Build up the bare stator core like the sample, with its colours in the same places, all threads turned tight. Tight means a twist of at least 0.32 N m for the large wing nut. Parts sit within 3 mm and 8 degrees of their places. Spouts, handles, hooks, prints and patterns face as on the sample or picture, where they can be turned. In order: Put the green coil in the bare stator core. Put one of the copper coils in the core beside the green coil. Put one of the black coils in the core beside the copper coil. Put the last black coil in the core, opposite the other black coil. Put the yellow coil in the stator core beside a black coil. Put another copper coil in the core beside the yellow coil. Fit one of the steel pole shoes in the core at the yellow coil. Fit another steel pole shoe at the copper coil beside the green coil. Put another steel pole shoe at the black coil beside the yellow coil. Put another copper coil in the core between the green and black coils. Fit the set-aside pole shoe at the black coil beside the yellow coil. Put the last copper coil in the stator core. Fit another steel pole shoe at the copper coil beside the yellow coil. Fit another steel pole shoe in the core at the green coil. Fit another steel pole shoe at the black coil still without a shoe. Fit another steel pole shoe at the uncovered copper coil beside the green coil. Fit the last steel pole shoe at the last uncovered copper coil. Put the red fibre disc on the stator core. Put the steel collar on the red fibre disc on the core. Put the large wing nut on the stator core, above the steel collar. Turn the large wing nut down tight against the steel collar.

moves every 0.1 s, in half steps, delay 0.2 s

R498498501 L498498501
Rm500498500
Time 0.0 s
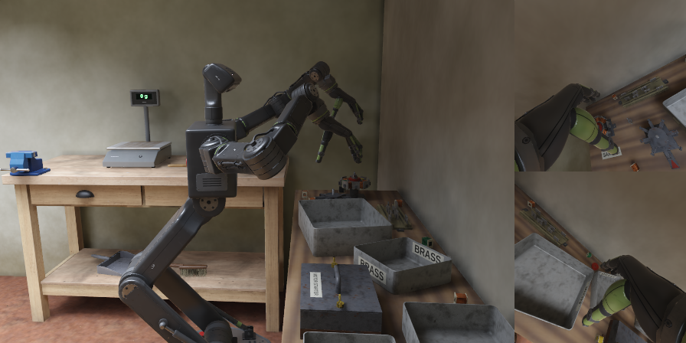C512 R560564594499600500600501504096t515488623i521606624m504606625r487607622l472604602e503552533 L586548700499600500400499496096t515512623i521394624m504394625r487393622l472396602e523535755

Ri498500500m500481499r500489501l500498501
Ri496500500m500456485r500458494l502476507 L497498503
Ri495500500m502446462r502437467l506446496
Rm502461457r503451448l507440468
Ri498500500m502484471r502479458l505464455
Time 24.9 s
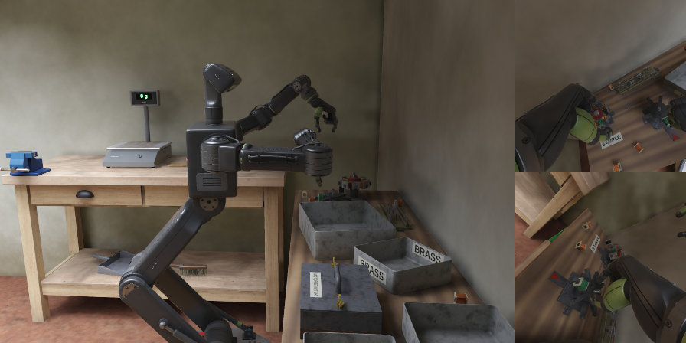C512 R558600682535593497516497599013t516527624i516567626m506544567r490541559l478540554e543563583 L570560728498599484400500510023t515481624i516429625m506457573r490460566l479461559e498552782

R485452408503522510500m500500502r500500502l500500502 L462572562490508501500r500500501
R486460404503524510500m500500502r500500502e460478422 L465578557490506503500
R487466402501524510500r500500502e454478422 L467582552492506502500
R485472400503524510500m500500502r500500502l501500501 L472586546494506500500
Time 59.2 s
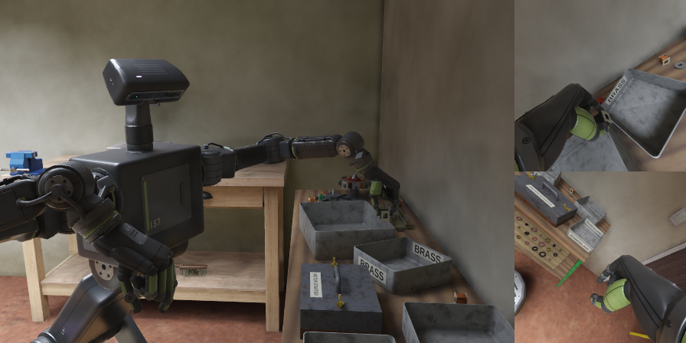C512 R458585410501600501600499499013t515527624i515567626m507543574r490540566l479539560e362561400 L591600571499600493400500508010t515471624i515439625m507455563r490458556l478458551e510562624

L475492606498496501500
L475492606498496501500e440500530
L475494606498494501500e445506525
L477496605
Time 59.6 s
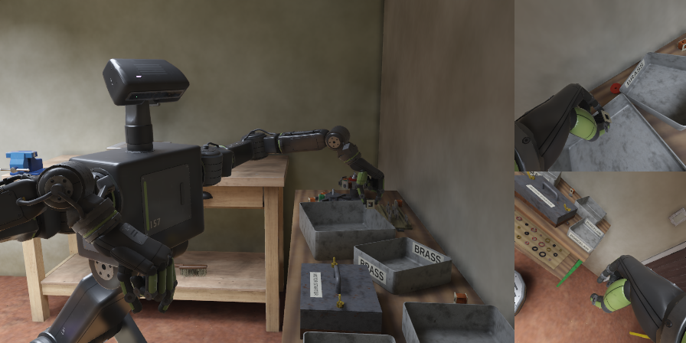C512 R458585410501600501600499499013t515527624i515567626m507543574r490540566l479539560e362561400 L587599592498600492400499505010t515471624i515439625m507455563r490458556l478458551e496560633

L478500607498496501500
L478502607498494501500
L475504606
L475506604500496500500
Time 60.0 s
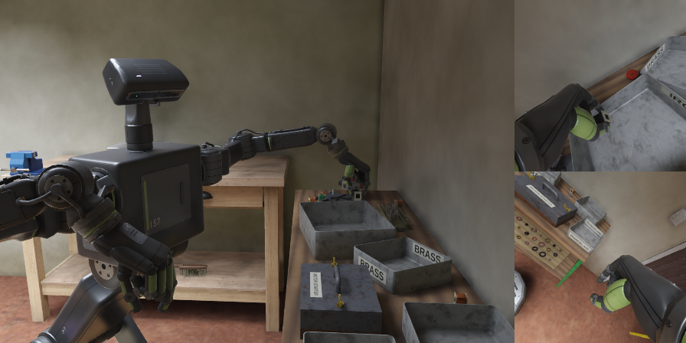C512 R458585410501600501600499499013t515527624i515567626m507543574r490540566l479539560e362560400 L582598615498599490400499502010t515471624i515439625m507455563r490458556l478458551e485561637

L477510603498494501500
L479514602498494501500
L478524601500496500500
L479534596500496500500
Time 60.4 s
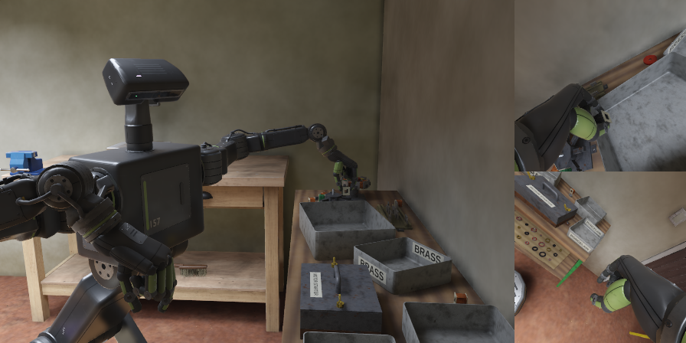C512 R458585410501600501600499499013t515527624i515567626m507543574r490540566l479539560e362560400 L576601642499599488400498498010t515471624i515439625m507455563r490458556l478458551e479561639

L483548576500496500500
L492562542500496500500
L496560516
L501548502
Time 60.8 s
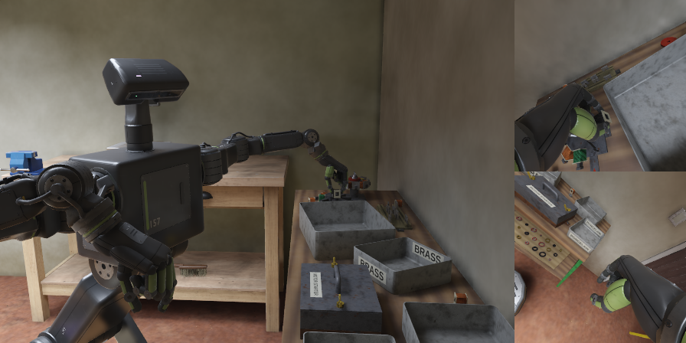C512 R458585410501600501600499499013t515527624i515567626m507543574r490540566l479539560e362560400 L572608659499599487400498495010t515471624i515439625m507455563r490458556l478458551e479563639

L501528498
L501510496
L499500496
hold
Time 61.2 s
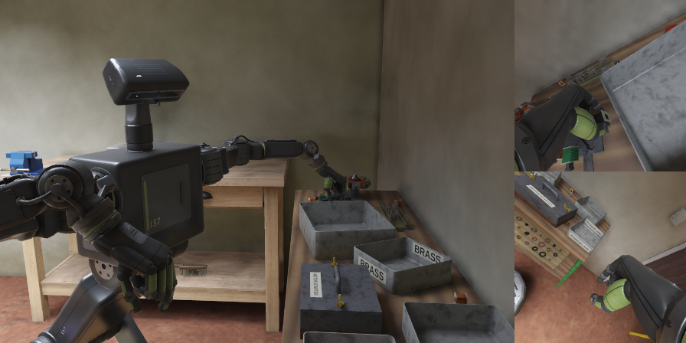C512 R458585410501600501600499499013t515527624i515567626m507543574r490540566l479539560e362560401 L572619662499599487400498494010t515471624i515439625m507455563r490458556l478458551e480566638

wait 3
L503496495
L502496493
hold
hold
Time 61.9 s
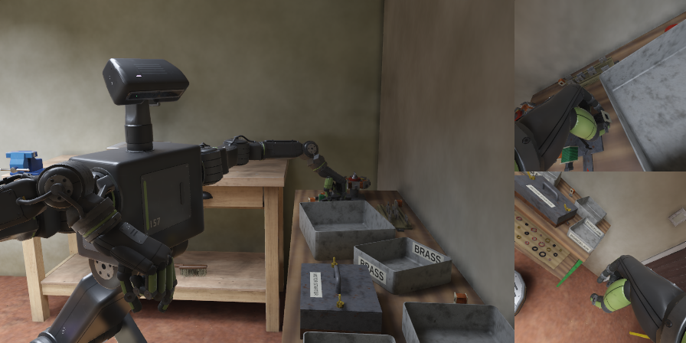C512 R458585410501600501600499499013t515527624i515567626m507543574r490540566l479539560e362560400 L572619661499599487400498494010t515471624i515439625m507455563r490458556l478458551e480566638

L501494504
L500494508
L500494508
L500498506
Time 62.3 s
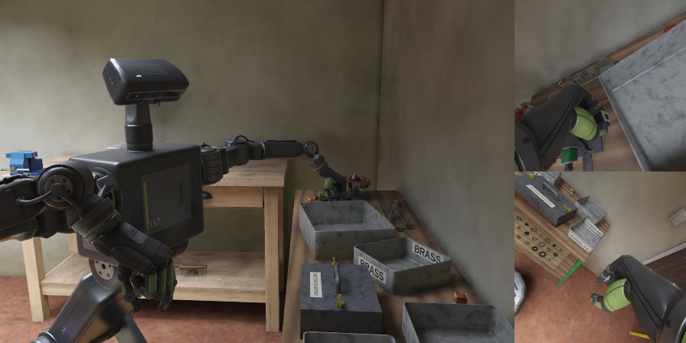C512 R458585410501600501600499499013t515527624i515567626m507543574r490540566l479539560e362560400 L572619662499599487400498494010t515471624i515439625m507455563r490458556l478458551e480566638

L497500503
L494502502502502501500
L494502502508510500500
L496500501516518499500
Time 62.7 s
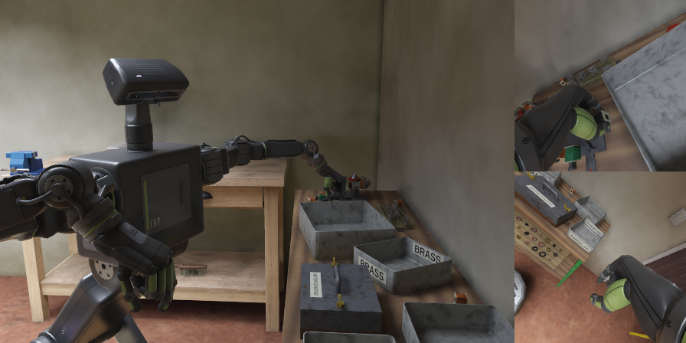C512 R458585410501600501600499499013t515527624i515567626m507543574r490540566l479539560e362560400 L572619663499599487400498494010t515471624i515439625m507455563r490458556l478458551e480566638

L497498503520520498500
L497498505518516499500
L501498504510510499500
L507498502
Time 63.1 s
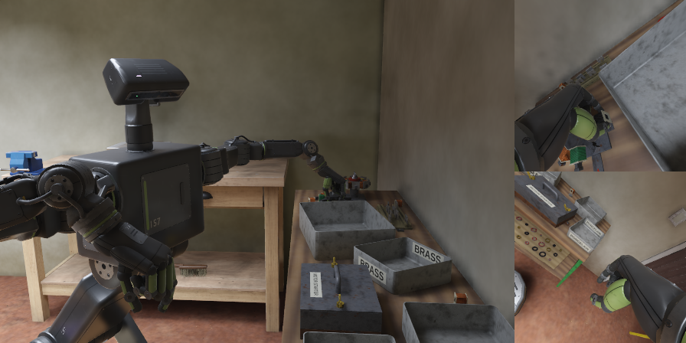C512 R458585410501600501600499499013t515527624i515567626m507543574r490540566l479539560e362560400 L571620664499600495400499503010t515471624i515438625m507455563r490458556l478458551e480566638

L505498503500496500500
L500496506502492499500
L499496511502498499500
L501498516500504500500
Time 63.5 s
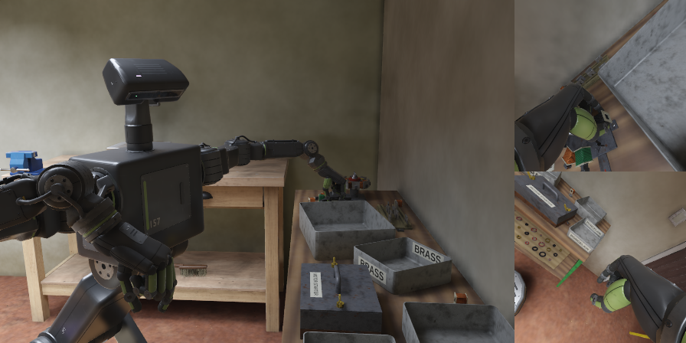C512 R458585410501600501600499499013t515527624i515567626m507543574r490540566l479539560e362560400 L571620666499600501400499508010t515471624i515439625m507455563r490458556l478458551e481566638

L504498520
L503498518500502500500
L502496512
L502496506
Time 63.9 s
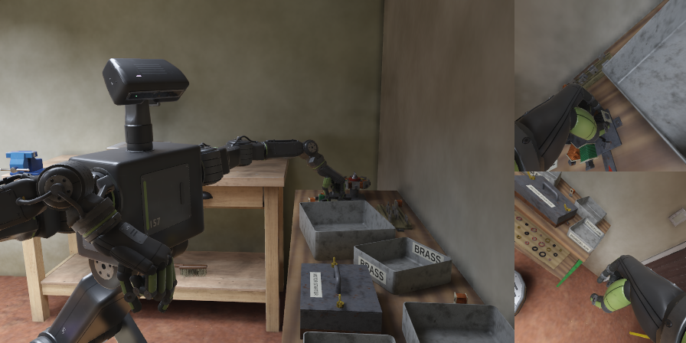C512 R458585410501600501600499499013t515527624i515567626m507543574r490540566l479539560e362560400 L571620670499600502400499508010t515471624i515438625m507455563r490458556l478458551e483566637

hold
L500498500
hold
hold
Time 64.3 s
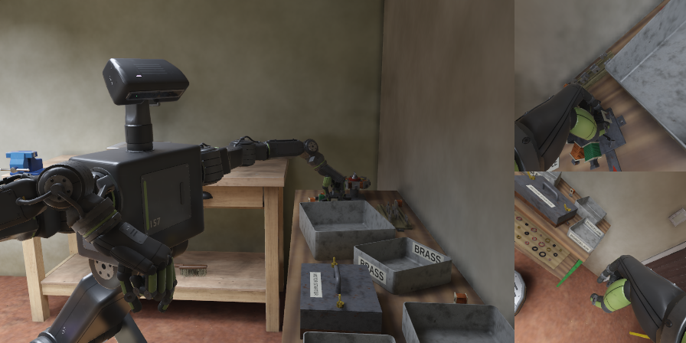C512 R458585410501600501600499499013t515527624i515567626m507543574r490540566l479539560e362560401 L572620672500600502400499509010t515471624i515439625m507455563r490458556l478458551e485566637

Lt501489497i502510497
Lt499500500i500501500
Lt500502500i500498500
Lt500502500i500498500
L499498498
hold
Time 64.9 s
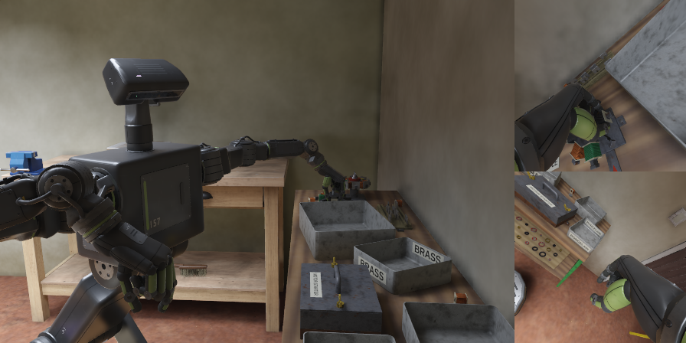C512 R458585410501600501600499499013t515527624i515567626m507543574r490540566l479539560e362560400 L572620672499600502400499509013t515473624i515437625m507455563r490458556l478458551e485566637

L499490498
L501478498
L499464490
L498450478498500501500
L491446457496498501500t500503500i500495500m500500503r500502503l500500502e469496509
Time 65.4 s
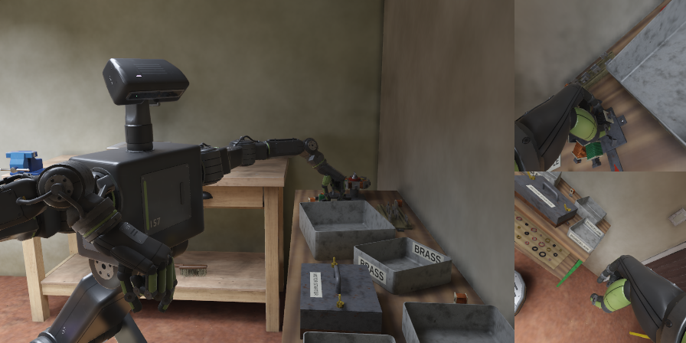C512 R458585410501600501600499499013t515527624i515567626m507543574r490540566l479539560e362560400 L572619673499600502400499509014t516474624i515436625m507455563r490458556l478458551e485566637

L486454427494496500500i500494500m500502507r500502506l501502505
L483466407492496500500m500500506l500501503
L480476399492498500500m499500506l501502504
L482482397492498500500m499501505r500500502
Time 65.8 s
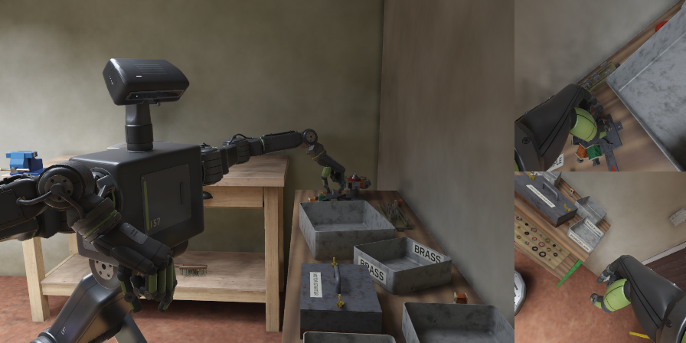C512 R458585410501600501600499499013t515527624i515567626m507543574r490540566l479539560e362560400 L570608663499600499400499507018t515476624i515432625m507455566r490460559l478459554e478565639

L483488394490496501500r500500502l501501503
L483492394490496501500m500500502r500500502l500500502
L481494395490498501500r500500502l500500502
L481498395492498500500m500500501r500500502e482498501
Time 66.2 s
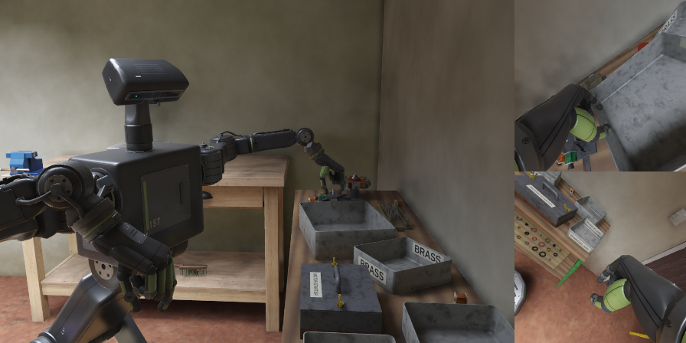C512 R458585410501600501600499499013t515527624i515567626m507543574r490540566l479539560e362560400 L565604641499600493400500505019t515477624i516429625m506457573r490460563l479461558e467562640

L481500395492498500500e485498500
L481500395492498500500e492496500
L482502397492496500500e500496500
L483504396490496501500e509500502
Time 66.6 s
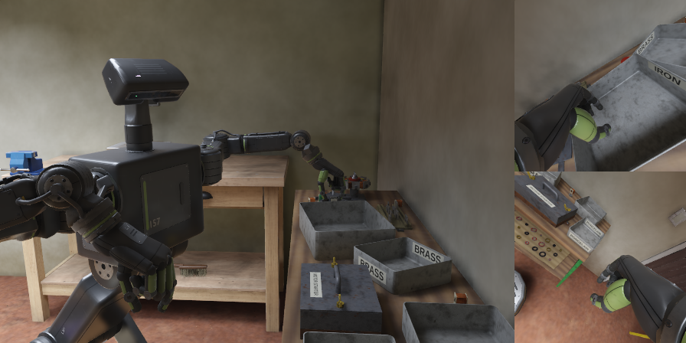C512 R458585410501600501600499499013t515527624i515567626m507543574r490540566l479539560e362561400 L561604619500599488400500503019t515477624i516429625m506457574r490460566l478461560e463561641

L483506396490498501500
L483508396492498500500
L482512397492496500500
L480512399492496500500e539504497
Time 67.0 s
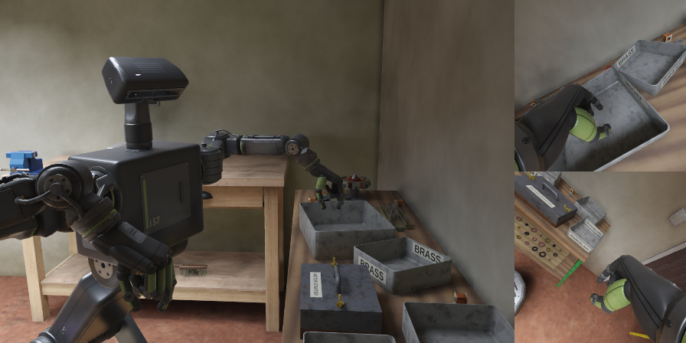C512 R458584410501600501600499499013t515527624i515567626m507543574r490540566l479539560e362559401 L557604599500598482400500500019t515477624i516429625m506457574r490460566l478461560e464560641

L480514399492498500500e552512493
L482516399492498500500
L482520399492496500500
L481526401492496502500
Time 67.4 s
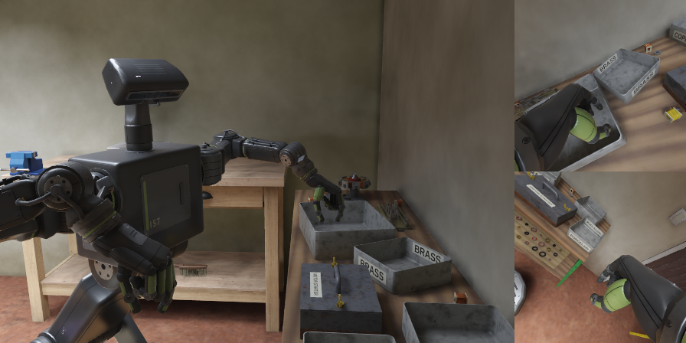C512 R458585410501600501600499499013t515527624i515567626m507543574r490540566l479539560e362561400 L552607576501597477400500498019t515477624i516429625m506457574r490460566l478461560e473561640

L483530403492496500500
L483538409492496500500
L484548417492498500500
L487548437494498500500
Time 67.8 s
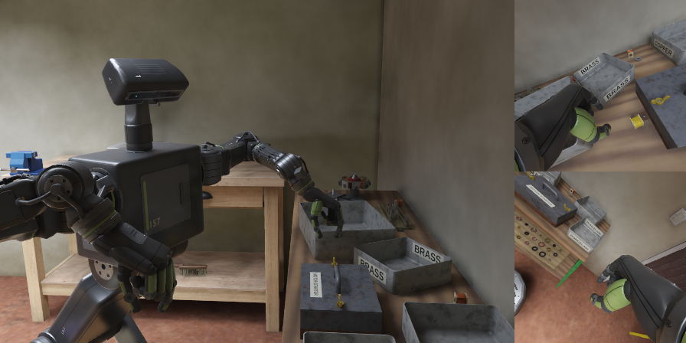C512 R458585410501600501600499499013t515527624i515567626m507543574r490540566l479539560e362560400 L548613552501596471400500495019t515477624i516429625m506457574r490460566l478461560e491561635

L494540466496498499500
L498526488
L499512498
hold
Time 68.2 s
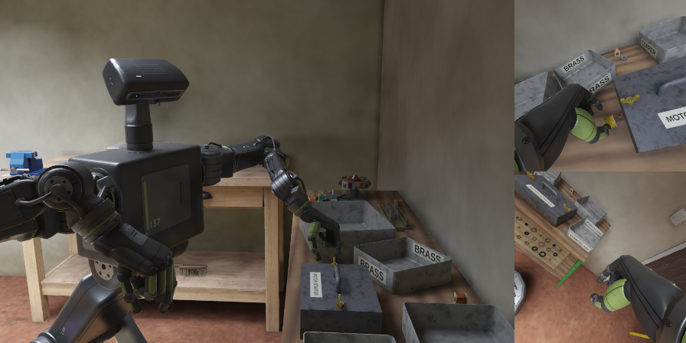C512 R458585409501600501600499499013t515527624i515567626m507543574r490540566l479539560e362560400 L545623538502594466400500494019t515477624i516429625m506457574r490460566l478461560e505563627

hold
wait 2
L501500502
hold
L501500502
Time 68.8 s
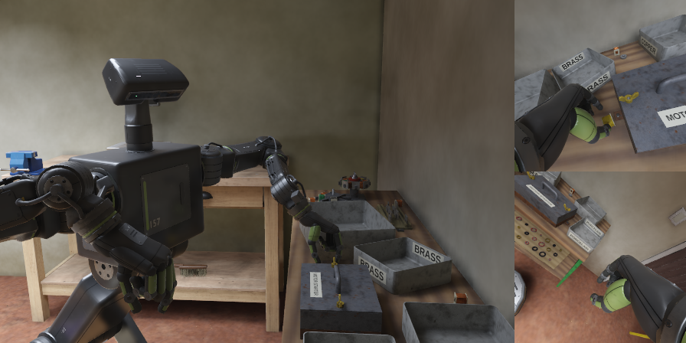C512 R458585410501600501600499499013t515527624i515567626m507543574r490540566l479539560e362560400 L545625538502594466400500493019t515477624i516429625m506457574r490460566l478461560e506564627

hold
hold
L501510502
L499522502501500502500
L498530501
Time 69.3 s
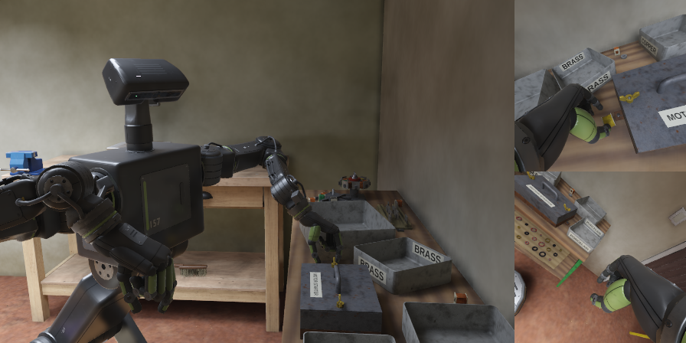C512 R458585410501600501600499499013t515527624i515567626m507543574r490540566l479539560e362560400 L545625538502594466400500494019t515477624i516429625m506457574r490460566l478461560e506564627

L500530500
L500526500
L500518500
L500510500
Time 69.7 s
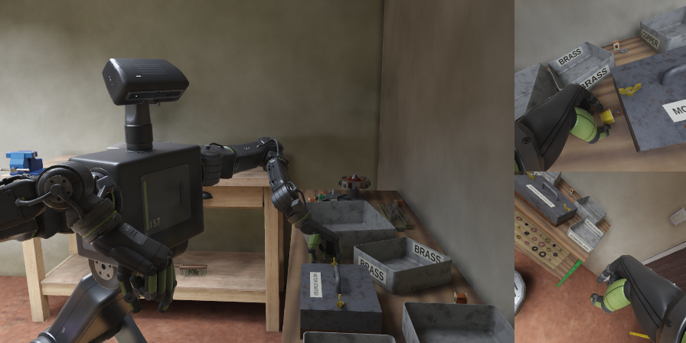C512 R458585410501600501600499499013t515527624i515567626m507543574r490540566l479539560e362560400 L545631538501594466400499494019t515477624i516429625m506457574r490460566l478461560e507565626

hold
hold
Lt499496500i499505500
hold
Li500505500
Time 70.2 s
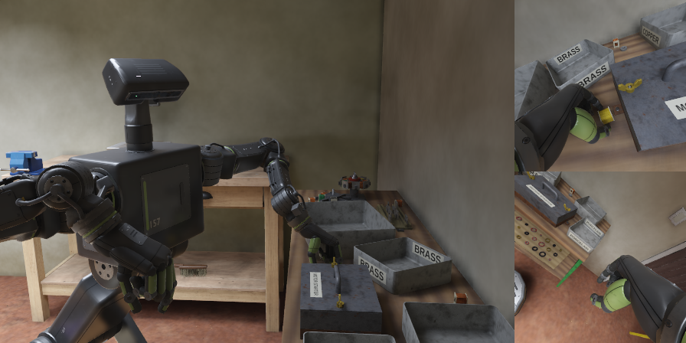C512 R458585410501600501600499499013t515527624i515567626m507543574r490540566l479539560e362560400 L545634538501594466400499493019t515477624i516429625m506457574r490460566l478461560e508565626

Lt500497501i500506500
Lt500497501i500506500
Lt500496500i500506500
Lt501495498i501506498
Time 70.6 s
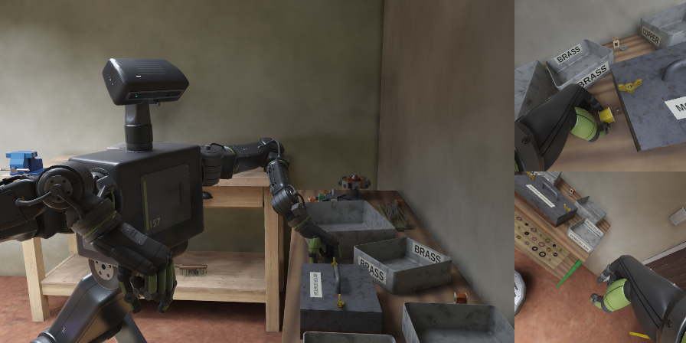C512 R458585410501600501600499499013t515527624i515567626m507543574r490540566l479539560e362560400 L545634538501594466400499493012t515473624i515435626m506457574r490460566l478461560e508565626

Lt501487496i502513495m500500497r500499498l500500498
Lt502479493i503520492r500500497l501500497
Lt502478493m500500497r500500497
Lt502478493i503520493m500500497r500500497l501499497
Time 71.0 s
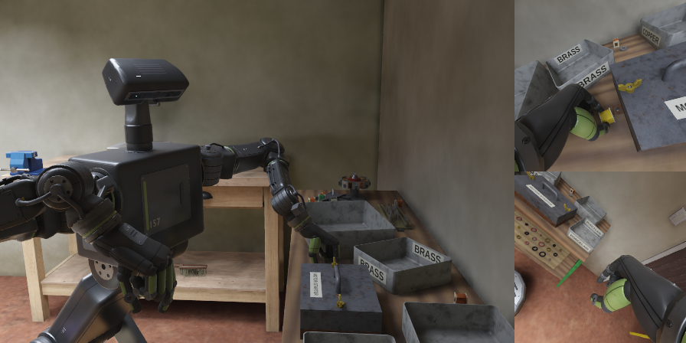C512 R458585410501600501600499499013t515527624i515567626m507543574r490540566l479539560e362560400 L545633538501594466400499494010t515473624i515438626m506457574r490460566l478461560e508565626

Lm500500497r500500497
Li504520492m500500497r500500497l500500498
Lm500500497r500499497l500500498
hold
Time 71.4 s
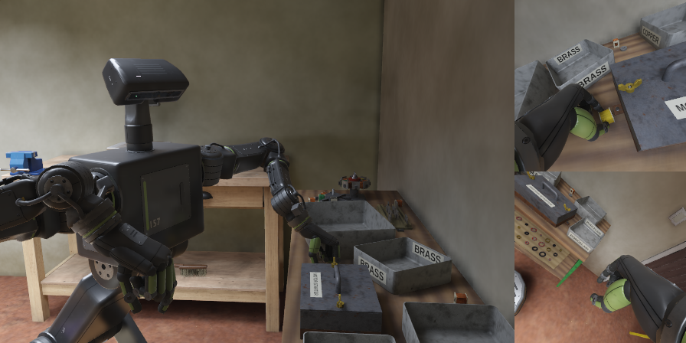C512 R458585410501600501600499499013t515527624i515567626m507543574r490540566l479539560e362560400 L545634538501594466400499493009t515472624i515438625m506456569r490460561l479460555e508565626

L500496500t503478493m500500497r500499497l500499498
L500488500
L501474502t504478493m500500497r500499498l500499498
L502450501
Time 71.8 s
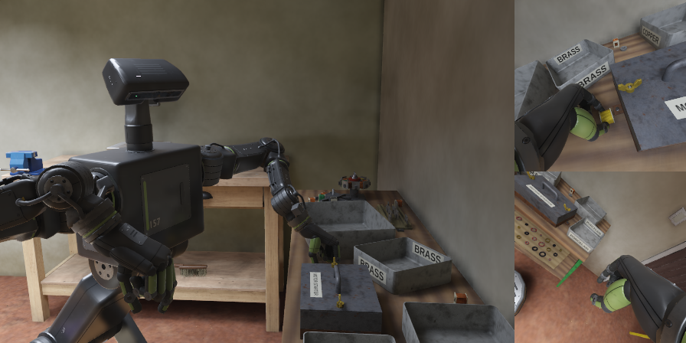C512 R458585410501600501600499499013t515527624i515567626m507543574r490540566l479539560e362560400 L545634538501594466400499494009t514472624i517439625m506456567r490459558l479460553e508565626

L504430499
L506416498499500502500t504478493m500499499r500499499
L506408500
L504404501499500502500
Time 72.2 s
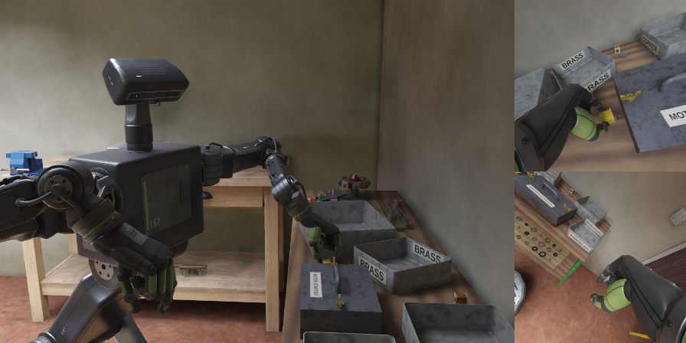C512 R458585410501600501600499499013t515527624i515567626m507543574r490540566l479539560e362560400 L545623538502594466400499493009t514472624i517439625m506456563r490458556l478459551e505563627

L502406501
L499412502500500500500
L494424500499500498500
L493452498501500498500
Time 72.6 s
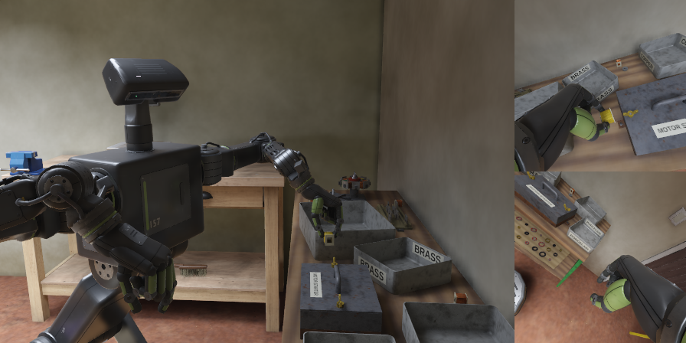C512 R458585410501600501600499499013t515527624i515567626m507543574r490540566l479539560e362560400 L546603539500594465400498493010t515472624i517439625m506455563r490457556l478459551e503562629

L497480497
hold
L500498500t505478493l500499500
hold
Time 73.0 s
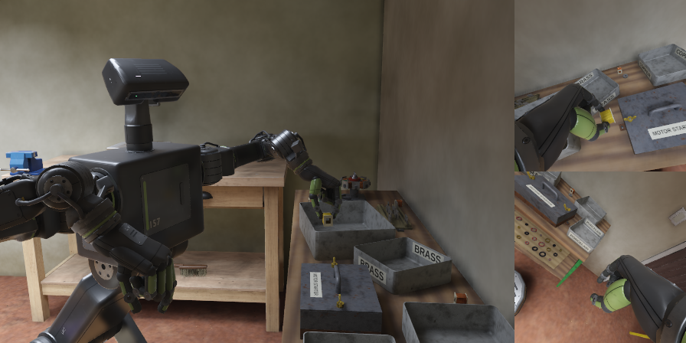C512 R458585410501600501600499499013t515527624i515567626m507543574r490540566l479539560e362560400 L545592538501594466400499493010t515472624i517439625m506455563r490457556l478459551e505561628

hold
hold
B499503499
B496508499
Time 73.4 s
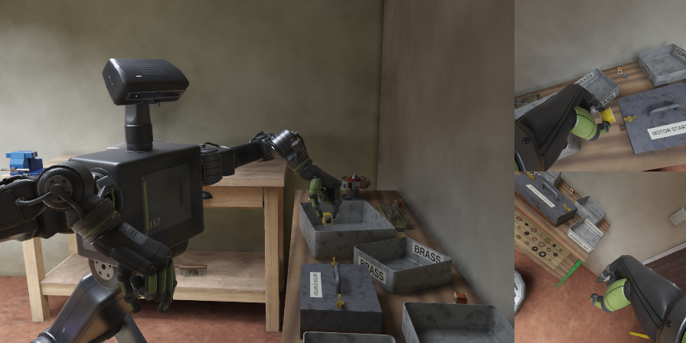C512 R458585410501600501600499499013t515527624i515567626m507543574r490540566l479539560e362560400 L545592538501594466400499493010t517472624i517439625m506455563r490457556l478458551e505561628

B493514498
B490519497
B487525496
B484530495
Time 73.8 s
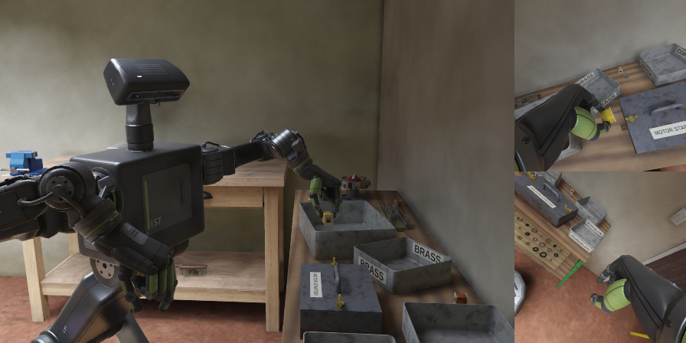C512 R458585412501600502600499498013t515527624i515567626m507543574r490540566l479539560e362560404 L545592541501594466400499494010t517472624i517439625m506455563r490457556l478458551e505561631

B482535495
B480539494
B478544493
B476548492
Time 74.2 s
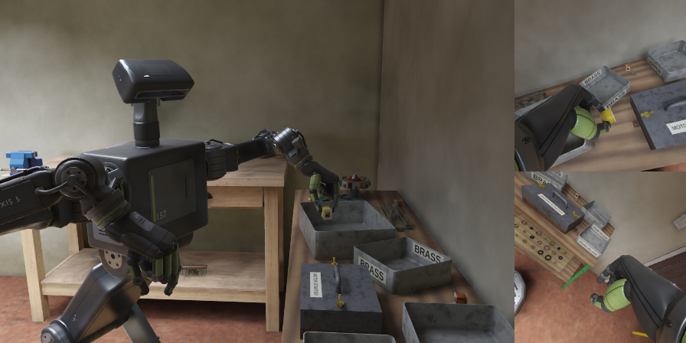C512 R457585427501600501600499497013t515527624i515567626m507543574r490540566l479539560e361560419 L546592554501594466400499495010t517472624i517439625m506455563r490457556l478458551e508561644

B474551492
B472554492
B471558491
B470560491
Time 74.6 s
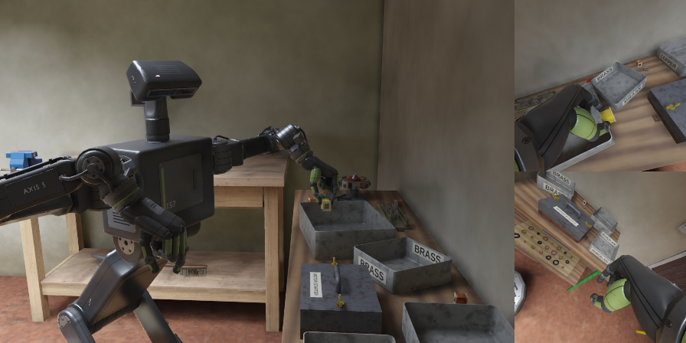C512 R457585449501600501600499495013t515527624i515567626m507543574r490540566l479539560e361560444 L549592574500594466400499497010t517472624i517439625m506455563r490457556l478458551e513561665

B469562490
L502500501 B468563490
B467564490
B467565490
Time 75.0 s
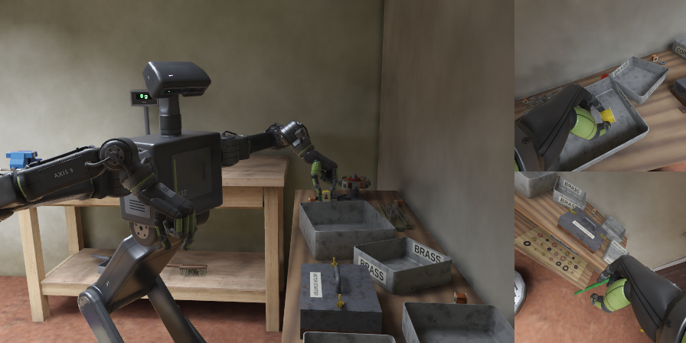C512 R457585474501600501600499492013t515527624i515567626m507543574r490540566l479539560e361560475 L552592597499594466400499500010t517472624i517439625m506455563r490457556l478458551e519561692

B467565490
B468564490
B468563490
B469562490
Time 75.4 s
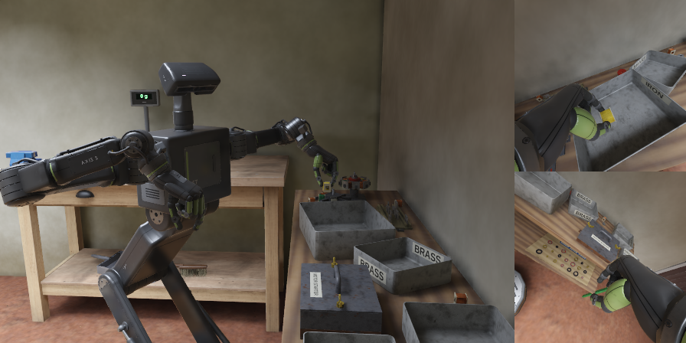C512 R458585504501600501599499489013t515527624i515567626m507543574r490540566l479539560e362560509 L557592624498594466400499503010t517472624i517439625m506455563r490457556l478458551e527561721

B470560491
B471557491
B472554492
B474551492
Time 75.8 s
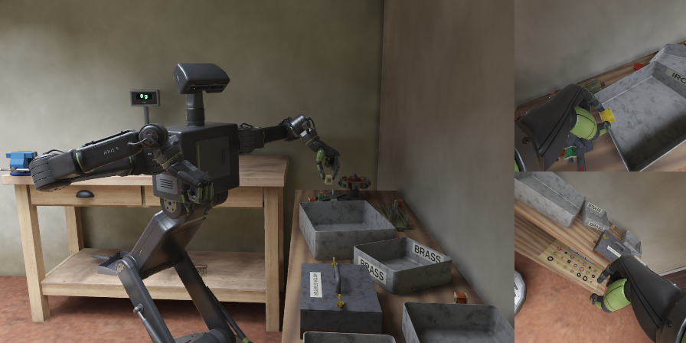C512 R461585538501600501599499486013t515527624i515567626m507543574r490540566l479539560e364560541 L564592654497594466400499506010t517472624i517439625m506455563r490457556l478458551e535561748

B476547493
B478543493
B480539494
B483534495
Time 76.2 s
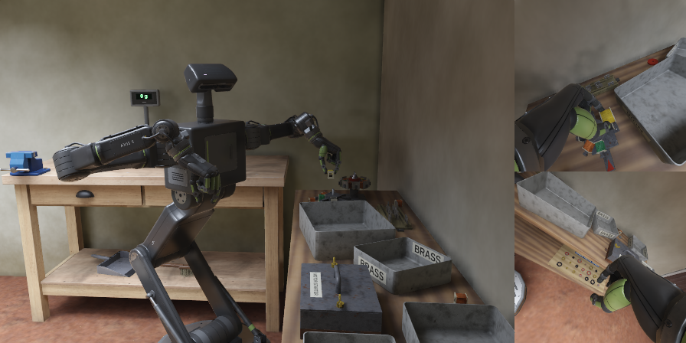C512 R463585560501600501599499484013t515527624i515567626m507543574r490540566l479539560e367560568 L568592674496594466400499508010t517472624i517439625m506455563r490457556l478458551e543561771

B485529496
B488523496
B491518497
B494513498
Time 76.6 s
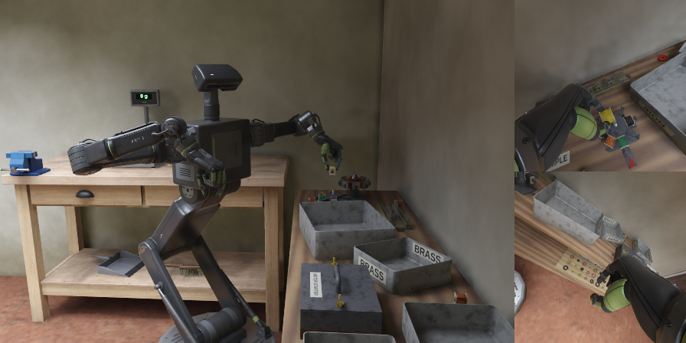C512 R465585579501600501598499482013t515527624i515567626m507543574r490540566l479539560e369560586 L573592692496594466401499510010t517472624i517439625m506455563r490457556l478458551e548561786

B496508499
hold
hold
hold
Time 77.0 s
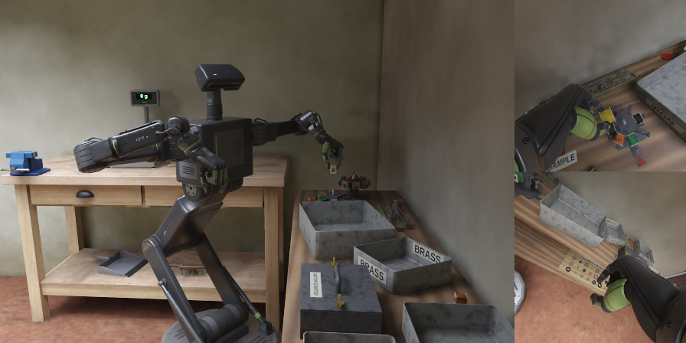C512 R466585586501600501598499481013t515527624i515567626m507543574r490540566l479539560e370560593 L575592697495594466401499511010t517472624i517439625m506455563r490457556l478458551e551561792

hold
hold
Lt502477492i501519493
hold
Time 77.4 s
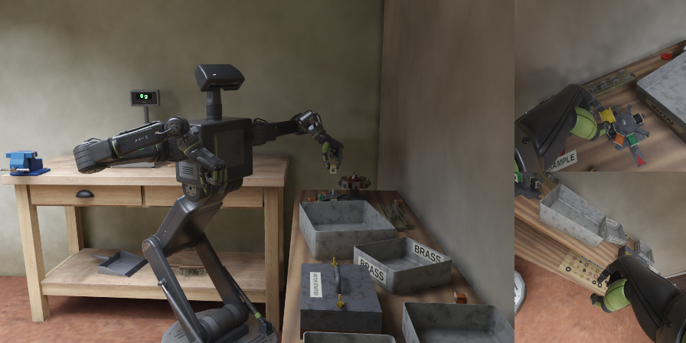C512 R466585585501600501598499481013t515527624i515567626m507543574r490540566l479539560e370560593 L574592697495594466401499511010t517472624i517439625m506455563r490457556l478458551e551561792

hold
L504492501502504499500
L509488502502510499500
L518492505504520499500
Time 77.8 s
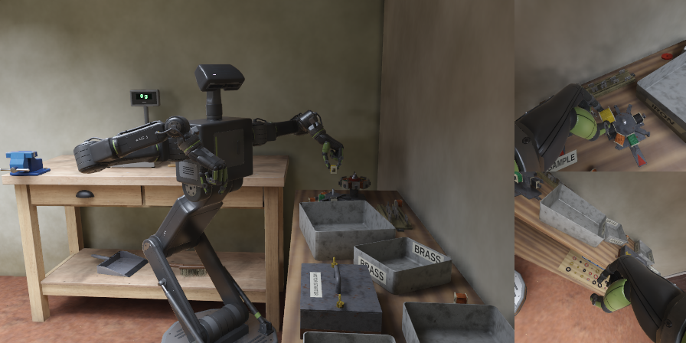C512 R466585586501600501598499481013t515527624i515567626m507543574r490540566l479539560e370560593 L574592697495594466401499511009t517471624i515438626m506455562r490457556l478458551e551561792

L527500507506528498500
L531510507506530498500t501479493
L534518509505532496500
L536528508507534496500
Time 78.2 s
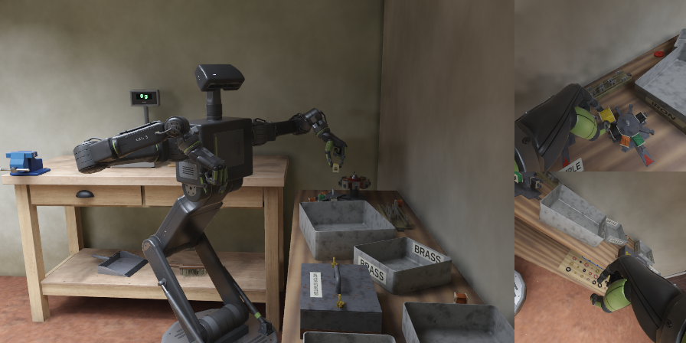C512 R466585585501600501598499481013t515527624i515567626m507543574r490540566l479539560e370560593 L578591698492595470403499525009t517471624i515438626m506455562r490457556l478458551e549561793

L536536508507534496500
L534552509505532494500
L532564509505532494500
L525574507505526494500
